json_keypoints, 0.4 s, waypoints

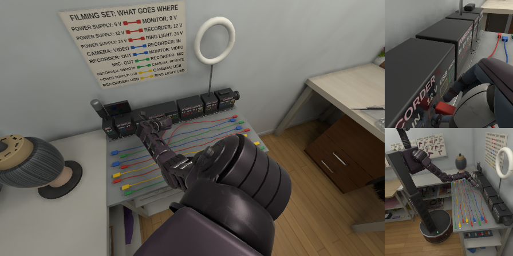R 500 -460 56, 49 -44 -75, -63 -78 5, 11, tips 13 23 105, 12 56 105, 6 36 58, -8 34 52, -18 33 47. Base. Head -59 52. Camera 89 -67 697, 31 -53 -79, -86 -51 0
{"arm": {"points": [441.1, -407.1, 146.1, 509.3, -448.0, 54.9, 490.0, -472.0, 56.5], "thumb": [13.5, 22.6, 104.6], "index": [12.5, 55.8, 105.1], "middle": [5.5, 36.1, 57.9], "ring": [-8.3, 34.2, 51.7], "little": [-18.3, 33.2, 46.6]}, "base": [0.0, 0.0, 0.000], "head": [-1.038, 0.908]}

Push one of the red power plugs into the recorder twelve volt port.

{"arm": {"points": [436.7, -401.4, 145.3, 503.8, -443.1, 53.8, 484.3, -466.1, 54.9], "thumb": [13.4, 23.1, 104.6], "index": [12.2, 56.4, 105.2], "middle": [5.5, 35.5, 60.4], "ring": [-8.4, 35.0, 52.7], "little": [-17.3, 32.2, 48.6]}, "base": [-0.2, 0.0, 0.000]}
